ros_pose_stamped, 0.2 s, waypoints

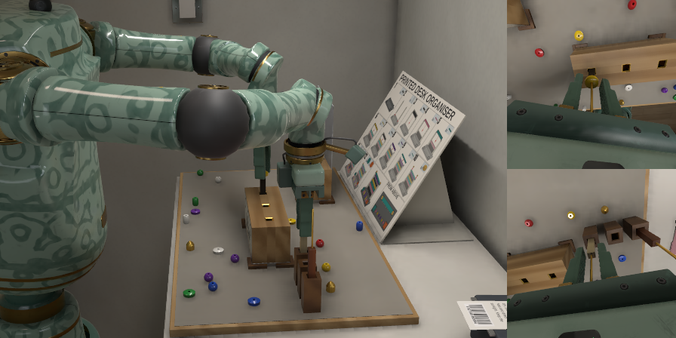R 512 -136 924, 1 0 -100, 1 -100 0, 21. L 461 90 946, 1 0 -100, -34 -94 -1, 28. Camera 348 -1192 1412, 7 94 -34, 100 -8 -1
right_pose: {position: {x: 0.5120, y: -0.1358, z: 0.9238}, orientation: {x: -1.000, y: -0.004, z: -0.003, w: 0.000}}
right_gripper: {position: 0.0213}
left_pose: {position: {x: 0.4610, y: 0.0900, z: 0.9465}, orientation: {x: -0.985, y: 0.174, z: -0.007, w: 0.003}}
left_gripper: {position: 0.0281}

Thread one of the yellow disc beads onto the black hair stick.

right_pose: {position: {x: 0.5118, y: -0.1355, z: 0.9240}, orientation: {x: -1.000, y: -0.004, z: -0.003, w: 0.000}}
right_gripper: {position: 0.0000}
left_pose: {position: {x: 0.4613, y: 0.0898, z: 0.9462}, orientation: {x: -0.985, y: 0.174, z: -0.007, w: 0.003}}
left_gripper: {position: 0.0331}
